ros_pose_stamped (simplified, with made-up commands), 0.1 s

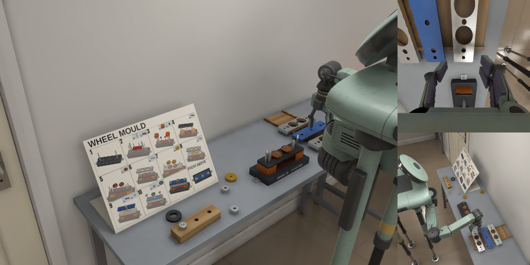R 523 -325 99, 0 1 -100, -100 1 0, 70. Base. Camera -223 896 865, 67 -54 -50, -62 -78 0
pose: {position: {x: 0.5233, y: -0.3251, z: 0.0987}, orientation: {x: -0.702, y: 0.712, z: 0.005, w: 0.003}}
gripper: {position: 0.0698}
base: {forward: 0.0000, left: 0.0000, turn_left: 0.000}

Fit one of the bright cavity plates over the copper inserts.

pose: {position: {x: 0.5236, y: -0.3771, z: 0.0834}, orientation: {x: -0.699, y: 0.715, z: -0.002, w: 0.001}}
gripper: {position: 0.0693}
base: {forward: 0.0001, left: 0.0000, turn_left: 0.000}
